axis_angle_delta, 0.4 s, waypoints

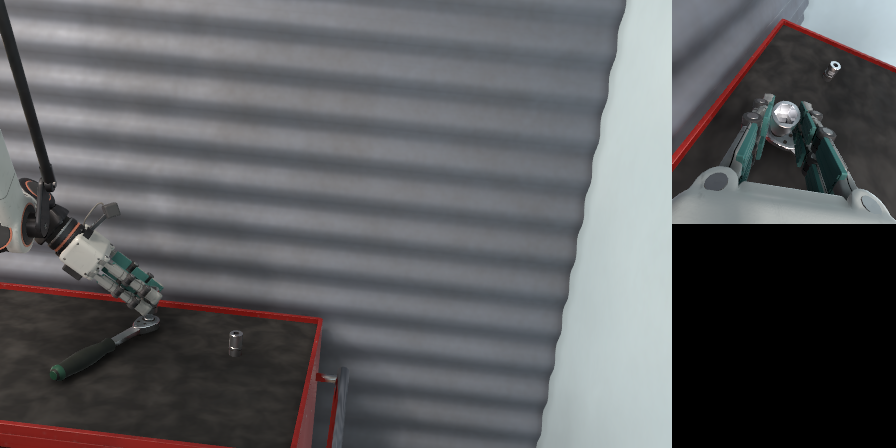R 568 392 70, 67 -42 -62, -53 -85 0, 33. Camera 11 -696 588, 65 70 -29, 75 -66 9

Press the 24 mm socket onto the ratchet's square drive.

position: 0.0 0.0 -0.5; rotation: -0.80 0.51 -0.32 0.2; gripper: 0.0
